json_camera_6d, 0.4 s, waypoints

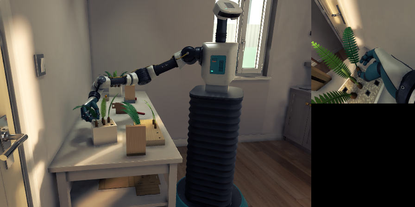R -327 78 1124, 49 79 -36, -75 18 -64, 25, tips 15 27 124, 24 67 125, 6 67 125, -10 40 66, -21 39 59. Base. Camera 1269, 1 -97 -26
{"arm": {"position": [-0.327, 0.078, 1.124], "rotation": [0.446, -0.582, -0.680, -0.747, 0.176, -0.641], "gripper": 0.025, "thumb": [0.015, 0.027, 0.124], "index": [0.024, 0.067, 0.125], "middle": [0.006, 0.067, 0.125], "ring": [-0.010, 0.040, 0.066], "little": [-0.021, 0.039, 0.059]}, "base": [0.000, 0.000, 0.000]}

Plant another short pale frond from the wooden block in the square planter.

{"arm": {"position": [-0.347, 0.006, 1.118], "rotation": [0.421, -0.510, -0.750, -0.761, 0.251, -0.598], "gripper": 0.025, "thumb": [0.015, 0.027, 0.124], "index": [0.024, 0.068, 0.125], "middle": [0.006, 0.067, 0.125], "ring": [-0.010, 0.040, 0.066], "little": [-0.021, 0.039, 0.059]}, "base": [0.000, 0.000, 0.000]}
